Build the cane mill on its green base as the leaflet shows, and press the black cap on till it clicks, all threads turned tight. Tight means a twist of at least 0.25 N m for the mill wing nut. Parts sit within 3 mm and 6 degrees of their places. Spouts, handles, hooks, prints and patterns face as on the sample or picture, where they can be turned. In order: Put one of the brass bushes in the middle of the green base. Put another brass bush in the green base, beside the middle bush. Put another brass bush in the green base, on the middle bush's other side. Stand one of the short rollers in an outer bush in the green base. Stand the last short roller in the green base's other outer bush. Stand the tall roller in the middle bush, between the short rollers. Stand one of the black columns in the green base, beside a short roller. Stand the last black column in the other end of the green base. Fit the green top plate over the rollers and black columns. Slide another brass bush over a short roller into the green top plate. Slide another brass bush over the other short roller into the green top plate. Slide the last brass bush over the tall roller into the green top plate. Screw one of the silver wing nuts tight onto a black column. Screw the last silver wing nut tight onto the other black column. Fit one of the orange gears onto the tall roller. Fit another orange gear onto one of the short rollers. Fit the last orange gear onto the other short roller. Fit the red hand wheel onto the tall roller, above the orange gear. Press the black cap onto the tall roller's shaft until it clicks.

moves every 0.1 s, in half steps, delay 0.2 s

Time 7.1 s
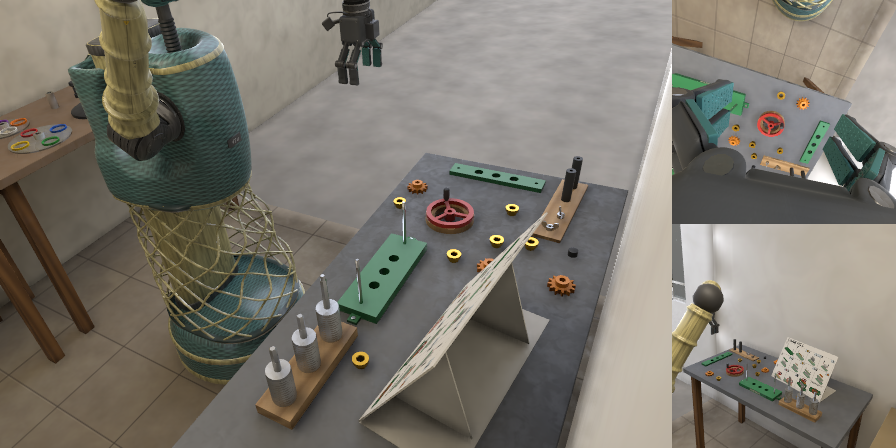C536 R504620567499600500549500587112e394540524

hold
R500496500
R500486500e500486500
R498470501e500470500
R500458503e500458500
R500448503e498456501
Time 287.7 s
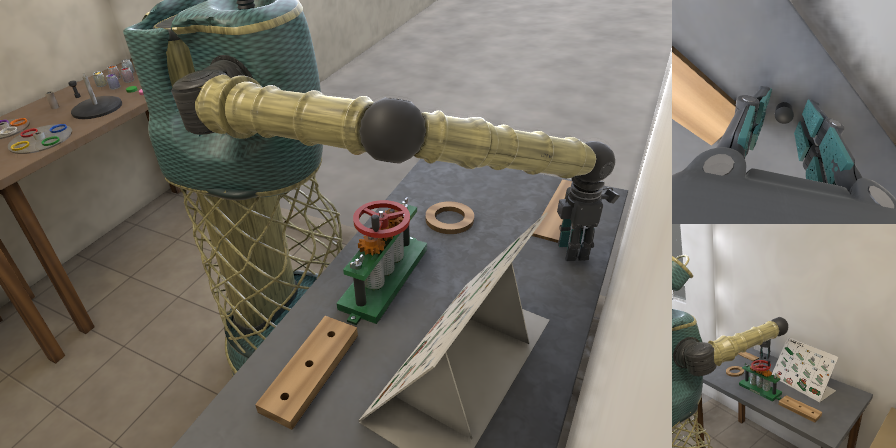C536 R621709496500600500497500400026e515606463

hold
hold
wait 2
R490476500
R476452499500502500500
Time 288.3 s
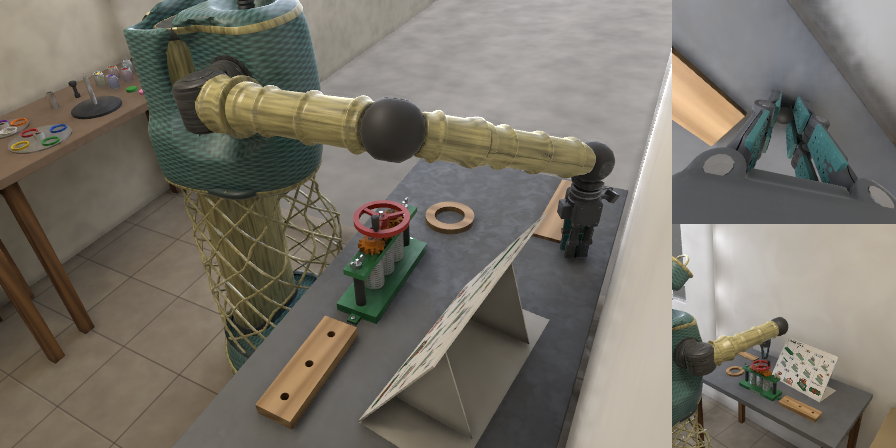C536 R621709496500600500497500400018e515606463

R452434495500506500500
R429430496501510502500e444438450
R415430495501512502500e433438444
R408432493501512502500e426438444
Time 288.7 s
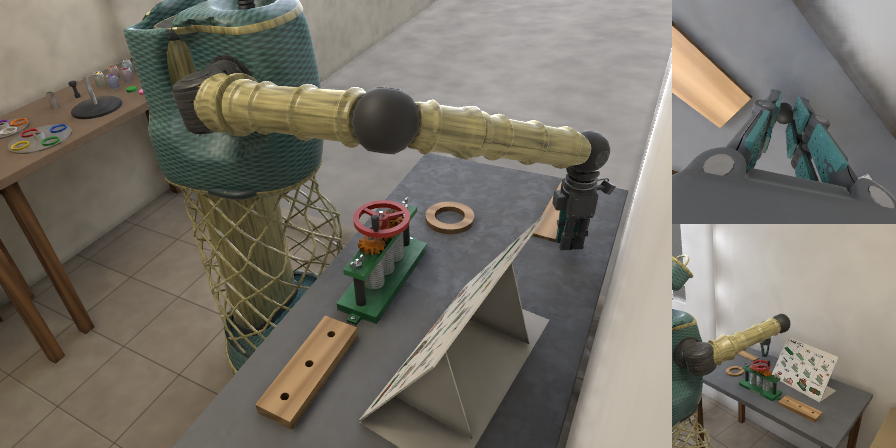C536 R614699495501600499494499400018e507594456

R406436492501512502500
R404440493501512502500
R404442493503512503500e424450459
R403444492501512504500e420454460
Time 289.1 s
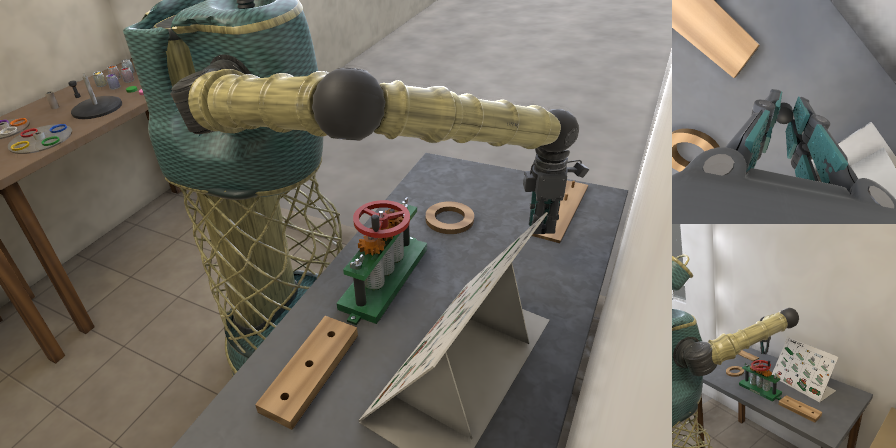C536 R594685494501600500485500401018e491580445

R400448492500512503500e417456462
R398448493500514503500e414458465
R398450493501514502500e411462467
R398452493501514502500e408464470
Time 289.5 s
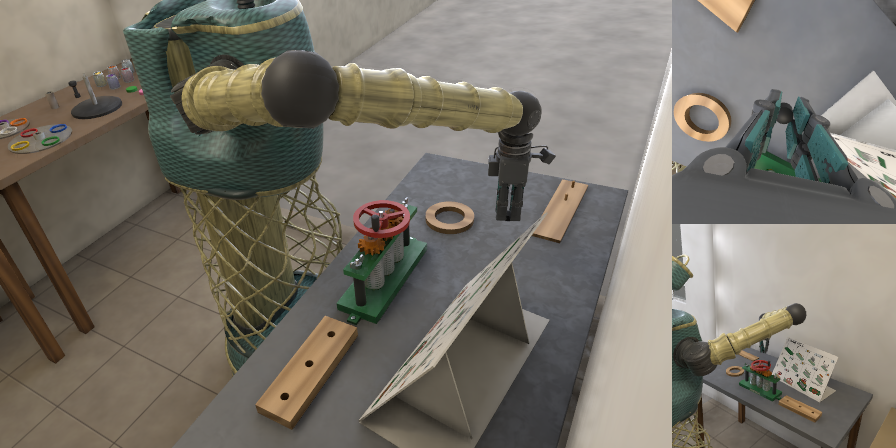C536 R573673492501600500476500403018e472571436

R397454491500514503500e406470471
R397454491500514503500e405476472
R396458493501512504500e402480475
R393462492503512503500e397484479
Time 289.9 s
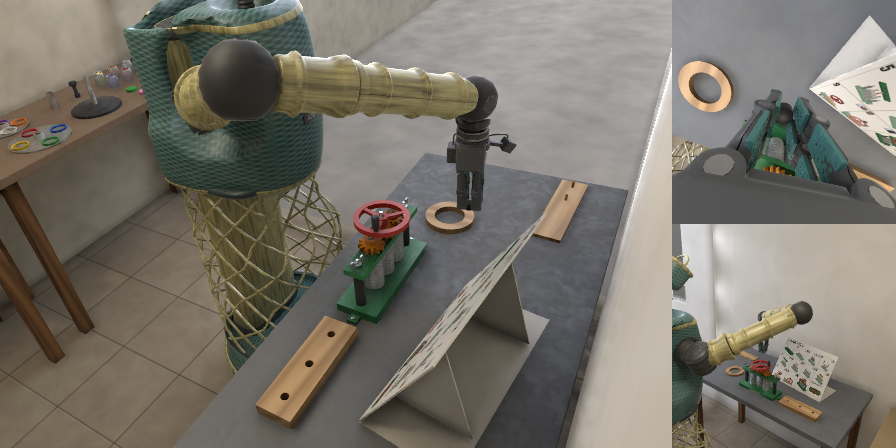C536 R551663490501600500466500406018e452564430

R391468491501514502500e393492480
R391472491500516503500e393502480
R391486491500514503500e393512480
R397502491500512503500e402522482
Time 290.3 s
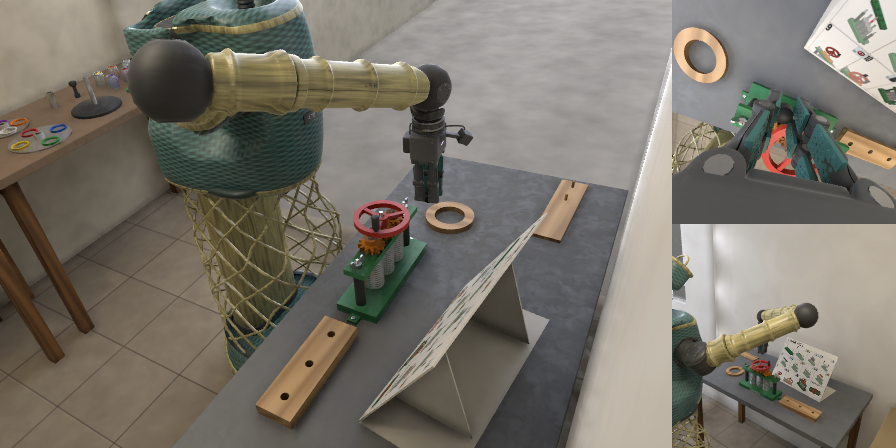C536 R528655489501600501457501410018e428562425

R424522495500510503500
R456536497500506503500
R483528498
hold
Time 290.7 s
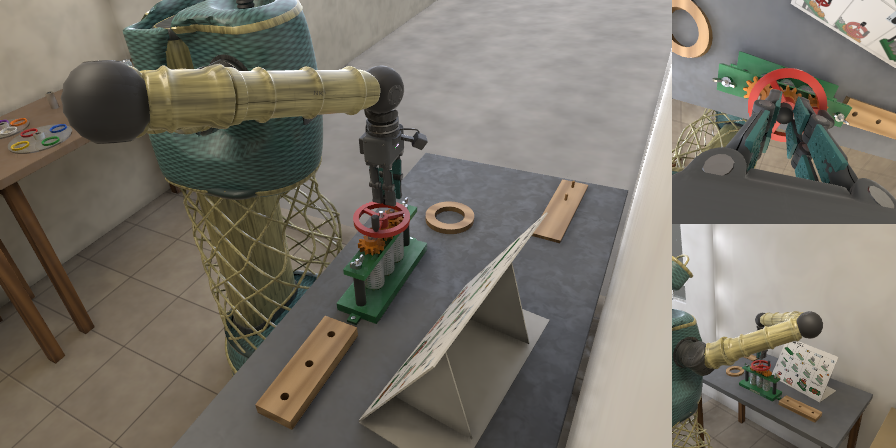C536 R509657487500600501450501413018e413567422

R498500501
hold
hold
R501504502
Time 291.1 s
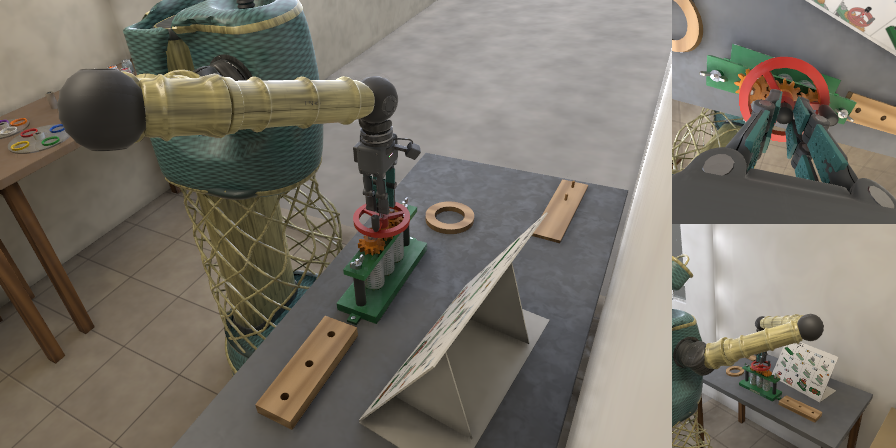C536 R508659487500600500450500414018e413567422

R498508501
R498510501
R500512500
hold
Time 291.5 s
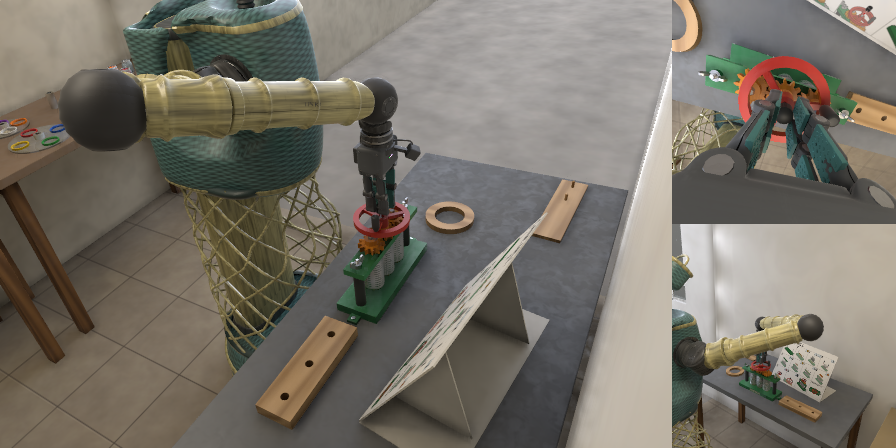C536 R508660487500600501450500414018e413568421

R501504502
R501500502500502500500
hold
hold
